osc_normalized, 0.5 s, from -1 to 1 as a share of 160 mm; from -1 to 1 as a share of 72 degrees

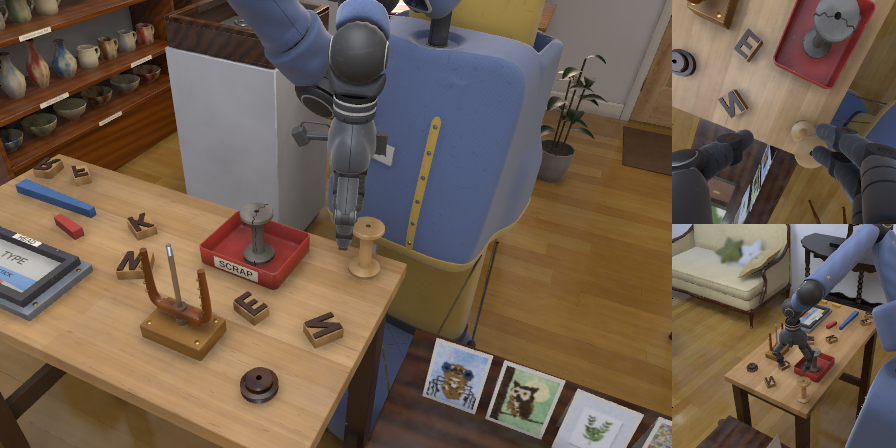R 468 51 149, 0 -1 -100, -88 -47 0, 74, tips 0 -49 176, 15 47 178, -15 47 178. Base. Camera 1063 384 646, -69 -41 -60, -54 84 4

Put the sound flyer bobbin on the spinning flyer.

[-0.029, 0.016, -0.028, 0.000, 0.000, 0.000, 0.03, 0.000, 0.000, 0.000, 0.000, 0.000, 0.000, 0.000, 0.000, 0.000, 0.000, 0.000, 0.000]
